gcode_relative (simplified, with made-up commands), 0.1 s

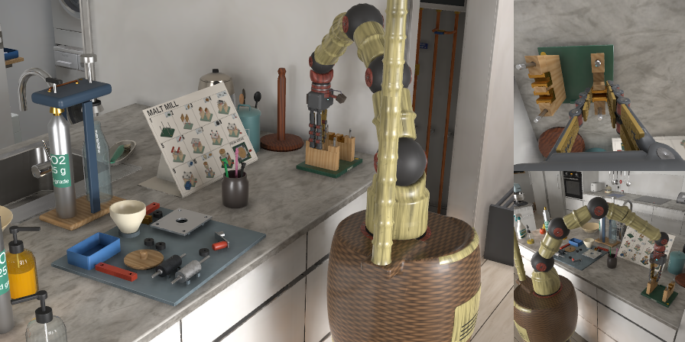R 556 -448 106, 0 0 -100, -4 100 0, 28. Base. Camera -794 1714 990, 56 -75 -36, -80 -60 0

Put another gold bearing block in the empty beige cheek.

G91 G1 X0.0 Y0.0 Z0.0 A0.0 B0.0 C0.0 S43.3
